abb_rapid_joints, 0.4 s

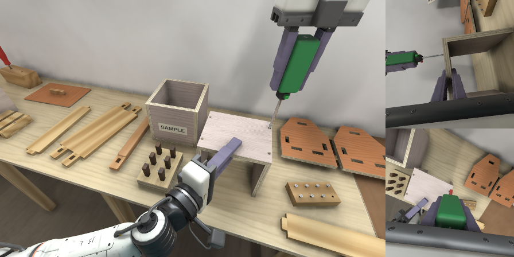R joints 127 31 -112 76 120 -96 41, 512 -205 296, 2 0 -100, 0 -100 0, 42. L joints 30 25 -73 121 -37 -43 -20, 454 -103 156, 76 -65 0, 0 0 -100, 12. Torso joints 373. Base. Head 0 43. Camera 151 1 498, 73 0 -68, 0 -100 0
T_ROB_R: MoveAbsJ [127.3,31.0,-112.1,76.0,120.1,-96.1,40.7], vmax, fine, tool0;
T_ROB_R: g_MoveTo 41.8;
T_ROB_L: MoveAbsJ [30.3,24.8,-73.0,121.3,-37.4,-42.6,-20.5], vmax, fine, tool0;
T_ROB_L: g_MoveTo 11.8;
Set_torso [373.0];
Set_base [0.0,0.0,0.0];
Set_head [0.0,43.0];

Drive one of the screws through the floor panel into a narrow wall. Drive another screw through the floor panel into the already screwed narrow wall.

T_ROB_R: MoveAbsJ [126.1,31.1,-112.5,76.1,119.8,-95.3,40.7], vmax, fine, tool0;
T_ROB_R: g_MoveTo 31.5;
T_ROB_L: MoveAbsJ [30.0,24.9,-73.3,120.4,-37.2,-42.2,-20.1], vmax, fine, tool0;
T_ROB_L: g_MoveTo 0.0;
Set_torso [372.1];
Set_base [-0.1,-0.1,0.0];
Set_head [0.2,43.0];
